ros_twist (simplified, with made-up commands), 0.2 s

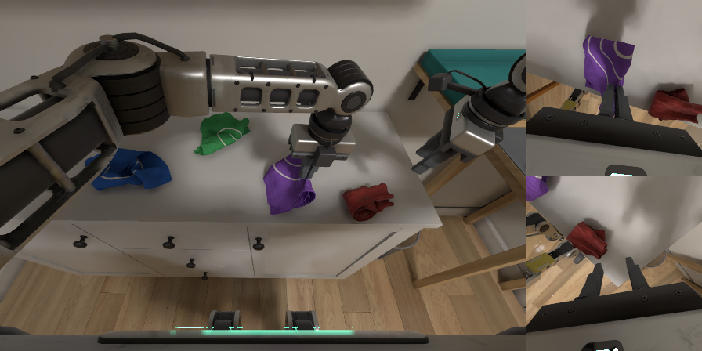R 401 -329 941, 9 15 -98, 86 -52 0, 41. L 402 -97 893, -1 12 -99, 5 -99 -12, 4. Base. Head 0 54. Camera 113 0 1286, 58 0 -81, 0 -100 0

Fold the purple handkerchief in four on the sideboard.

right_twist: {linear: {x: -0.001, y: -0.027, z: 0.001}, angular: {x: 0.00, y: 0.00, z: 0.00}}
right_gripper: {position: 0.041}
left_twist: {linear: {x: -0.002, y: -0.046, z: -0.043}, angular: {x: 0.12, y: 0.01, z: 0.00}}
left_gripper: {position: 0.002}
cmd_vel: {linear: {x: 0.000, y: 0.000}, angular: {z: 0.00}}
head: {pan: 0.00, tilt: 0.00}
